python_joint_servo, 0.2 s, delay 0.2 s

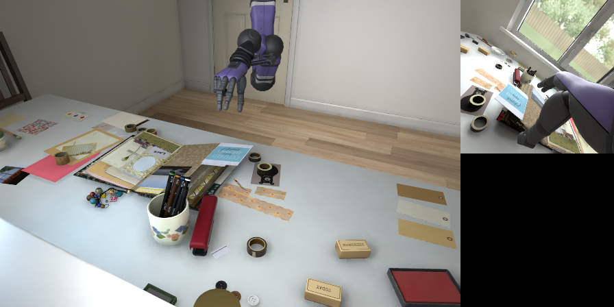R joints -28 15 125 70 -67 -50, 518 127 150, 39 8 -92, 92 -1 39, 93, tips 15 -10 122, 24 104 119, 6 105 123, -8 31 78, -18 32 70. Torso joints 231. Base. Camera 1269 508 511, -76 -39 -52, -45 89 -1
arm.servo_j([-0.497, 0.262, 2.178, 1.226, -1.177, -0.880])
arm.gripper.move(0.093)
arm.move_thumb(0.015, -0.010, 0.122)
arm.move_index(0.024, 0.104, 0.119)
arm.move_middle(0.006, 0.105, 0.123)
arm.move_ring(-0.008, 0.031, 0.078)
arm.move_little(-0.018, 0.032, 0.070)
torso.move(0.231)
base.move(0.000, 0.000, 0.000)

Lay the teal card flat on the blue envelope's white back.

arm.servo_j([-0.509, 0.297, 2.236, 1.471, -1.184, -1.147])
arm.move_thumb(0.015, -0.010, 0.121)
arm.move_ring(-0.009, 0.031, 0.077)
